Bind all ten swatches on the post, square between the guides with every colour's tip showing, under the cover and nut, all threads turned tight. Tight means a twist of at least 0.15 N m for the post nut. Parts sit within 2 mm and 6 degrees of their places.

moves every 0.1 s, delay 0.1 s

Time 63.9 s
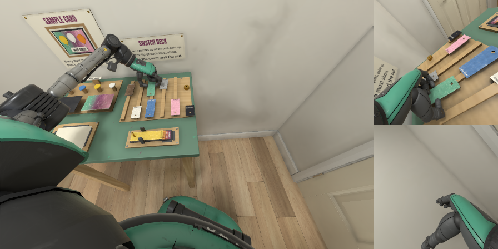C555 R570497319452504587587489549096t515488623i521606624m504606625r487607622l472604602e608567230 L449607382500600500400500495018t517477607i517431608m506456569r490460562l479460556e405556304 E523547

L503470478500515500500
L506479463500523500500m500500497r500499498l500499498
L508489452499530500500
L509497447499535501500
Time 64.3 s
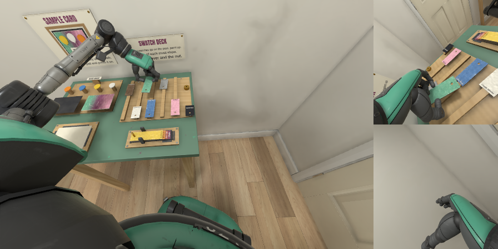C555 R570497319452504587587489549096t515488623i521606624m504606625r487607622l472604602e608567230 L451596374500600501401500514018t517477607i517430608m506456566r490460559l478459553e401552302 E523547

L509500448499537501500i500505498m500499499r500499499
L509502449499537501500
L509502450498538500500
L509501450498538500500
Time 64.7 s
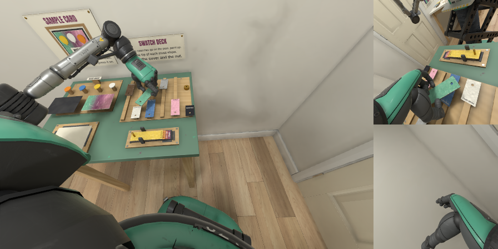C555 R570497319452504587587489549096t515488623i521606624m504606625r487607622l472604602e608567230 L455595350499600501423498564019t517477607i517430608m506455564r490459558l478459552e397551299 E523547

L509502449498538501500
L509502447499537501500
L509501447499535501500
L508501450499529500500
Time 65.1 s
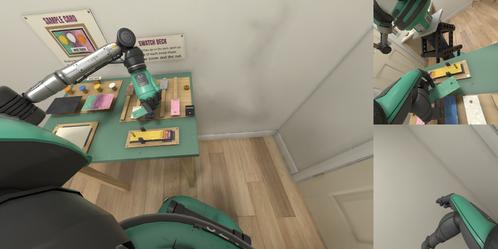C555 R570497319452504587587489549096t515488623i521606624m504606625r487607622l472604602e608567230 L458595332499600501460499592019t517477607i517430608m506455564r490458558l478459552e396551298 E523547

L507502457499522500500
L505501469499514500500
L504501480498508500500
L502500490
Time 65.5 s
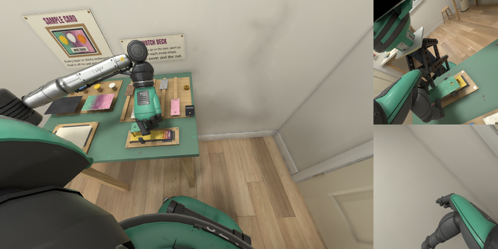C555 R570497319452504587587489549096t515488623i521606624m504606625r487607622l472604602e608567230 L461596315498600501492499600019t517477607i517430608m506455564r490458558l478459552e395551297 E523547

L501500496499501500500
L500500500
hold
hold
L496500500
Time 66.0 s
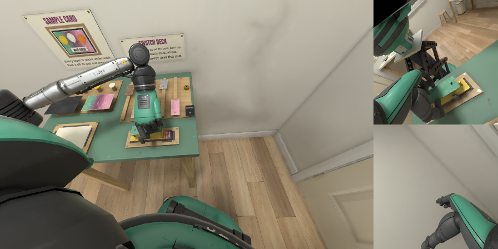C555 R570497319452504587587489549096t515488623i521606624m504606625r487607622l472604602e608567230 L462596313498600500495500600019t517477607i517430608m506455564r490458558l478459552e395552296 E523547

L492501499
L489503499
L489504499
L493505500
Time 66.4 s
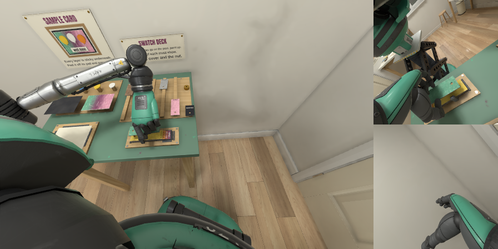C555 R570497319452504587587489549096t515488623i521606624m504606625r487607622l472604602e608567230 L459596313498600500495500600019t517477607i517430608m506455564r490458558l478459552e393550295 E523547

L497504500
L499504500
L500503500
L500504500
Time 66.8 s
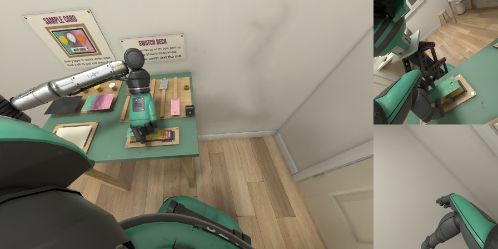C555 R570497319452504587587489549096t515488623i521606624m504606625r487607622l472604602e608567230 L457598313498600500495500600019t517477607i517430608m506455564r490458558l478459552e392549294 E523547

L500504499
hold
hold
hold
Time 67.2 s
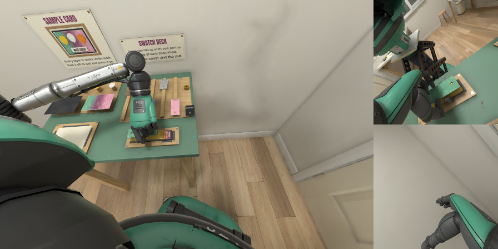C555 R570497319452504587587489549096t515488623i521606624m504606625r487607622l472604602e608567230 L457600312498600500495500600019t517477607i517430608m506455564r490458558l478459552e392549294 E523547

L500500501
L500502501
L500505501
L500509500
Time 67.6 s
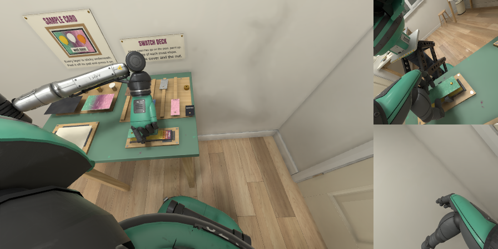C555 R570497319452504587587489549096t515488623i521606624m504606625r487607622l472604602e608567230 L457600313498600500495500600019t517477607i517430608m506455564r490458558l478459552e392550294 E523547

L500512500
L500513500
L500510500t499497499i501505497r500499500
L500506500t499498499i501504498
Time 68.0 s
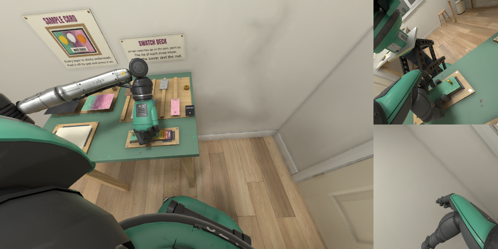C555 R570497319452504587587489549096t515488623i521606624m504606625r487607622l472604602e608567230 L457605313498600500495500600019t518477607i517430608m506455564r490458558l478459552e392551294 E523547

Lt500499500i500501500r499500500
Lt500501500i500500501r500501500
L500500500t500502500i500499500
Lt500503500i500497500
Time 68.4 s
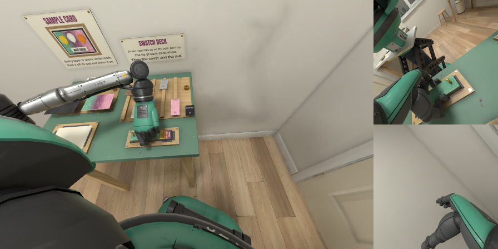C555 R570497319452504587587489549096t515488623i521606624m504606625r487607622l472604602e608567230 L457606313498600500495500600020t517477607i517430608m506455564r490459558l478459552e392551294 E523547

Li499495500m500501504r500500502l500501502
Lt499502500i499497500m500500506r500500504l500501504
Lm500500506r500501503l500501503
Lm500500506r500500502
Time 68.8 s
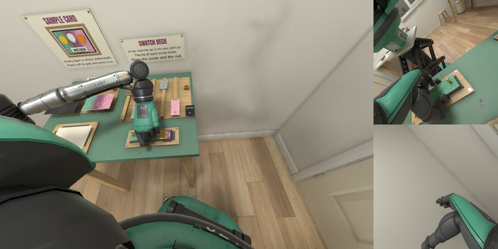C555 R570497319452504587587489549096t515488623i521606624m504606625r487607622l472604602e608567230 L457606313498600500495500600024t517480607i516426608m506456569r490459560l478460555e392552294 E523547

L500497499r500500502l500500502
L500493499r500500502
L500484500m500500501r500500502
L500477501500499500500m500500501r500500502l501500502
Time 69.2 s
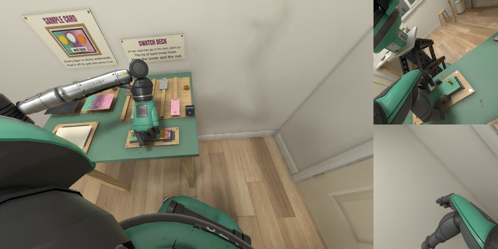C555 R570497319452504587587489549096t515488623i521606624m504606625r487607622l472604602e608567230 L457604313498600500495500600024t516480607i516426608m506456573r490459563l478460557e392551294 E523547

L499476507500495500500i500500499r500500502
L498480515500488500500r500500502
L497488524500478500500l500500501
L497494530500469499500r500501501
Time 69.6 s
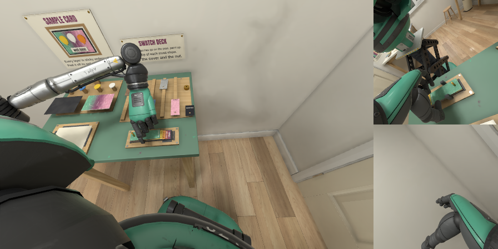C555 R570497319452504587587489549096t515488623i521606624m504606625r487607622l472604602e608567230 L457596317498600500484500599024t516480607i516426607m506456574r490459565l479460559e391548294 E523547

L497499531500464499500
L497500529501463499500
L497501526501463500500
L497502525501463500500
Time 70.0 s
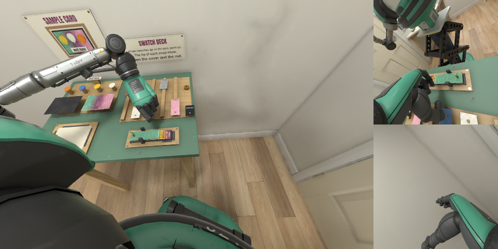C555 R570497319452504587587489549096t515488623i521606624m504606625r487607622l472604602e608567230 L455595329499600499438500579024t516480607i516426607m506456574r490460566l478460559e389544292 E523547

L497502526501463499500
L497503527501463499500
L497505528501463499500
L497508528501464499500
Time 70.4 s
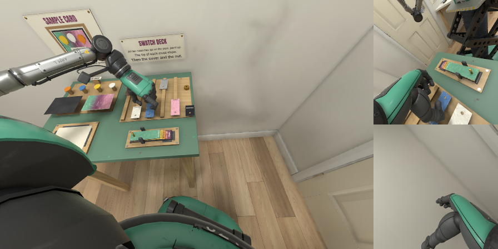C555 R570497319452504587587489549096t515488623i521606624m504606625r487607622l472604602e608567230 L454596340499600499407499537024t516480607i516426607m506456574r490460566l478460559e385538288 E523547

L497513527501468499500
L498517523501474499500
L499519515500485500500
L500516506
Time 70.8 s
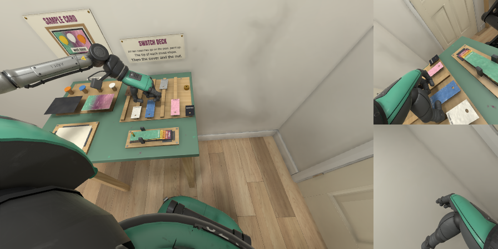C555 R570497319452504587587489549096t515488623i521606624m504606625r487607622l472604602e608567230 L453602350500600500400500497024t516480607i516426607m506456574r490460566l478460559e383535286 E523547

L501510501501499500500
hold
hold
hold
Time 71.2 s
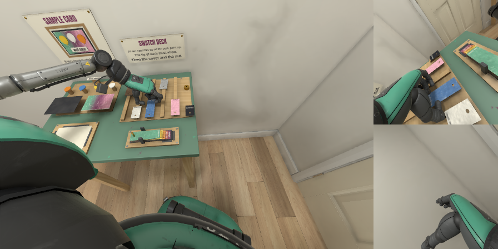C555 R570497319452504587587489549096t515488623i521606624m504606625r487607622l472604602e608567230 L453605351500600500400500494024t516480607i516426607m506456574r490460566l478460559e384537286 E523547

L499504500
L499507500
L500508499
L500507500
